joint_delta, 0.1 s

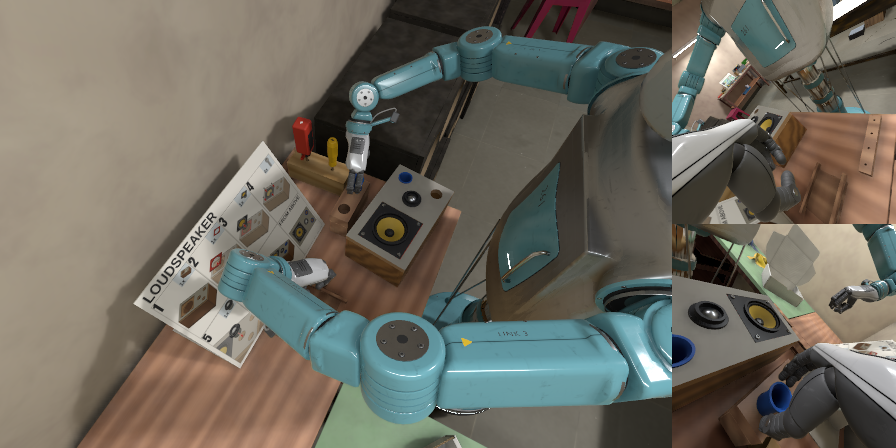R joints 72 35 -88 67 115 -61 -76, 502 -162 928, 0 0 -100, -9 100 0, 54, tips 15 12 125, 21 81 126, 4 81 125. L joints 95 26 -120 53 -34 82 64, 501 201 1003, 0 0 -100, 63 78 0, 5, tips 17 -33 107, 18 -61 108, 6 -44 74. Torso joints 400. Base. Camera 378 436 1734, 15 -48 -87, -95 -30 0

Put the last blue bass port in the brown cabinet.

R496498501496499502496500t500500500i500500499m500500500 L500500500499500500500499t501500500i500500500m500500500
